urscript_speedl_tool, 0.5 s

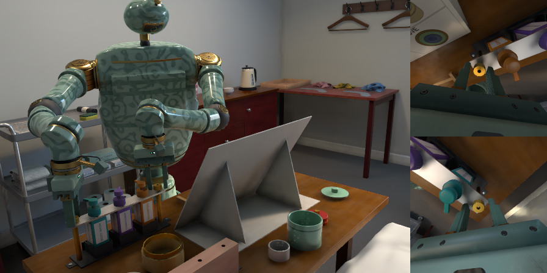R -338 410 786, -2 100 0, 13 0 -99, 40. L -154 408 968, 2 100 1, -99 2 -10, 33. Base. Camera 534, -1 27 96, 100 4 0

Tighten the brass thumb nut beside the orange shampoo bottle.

speedl(in_tool([0.000, 0.000, 0.000, 0.00, 0.00, 0.00]), a=5) # right
rq_move(162) # right
speedl(in_tool([0.000, 0.000, -0.001, 0.00, 0.00, -2.07]), a=5) # left
rq_move(178) # left
set_base([0.000, 0.000, 0.000])
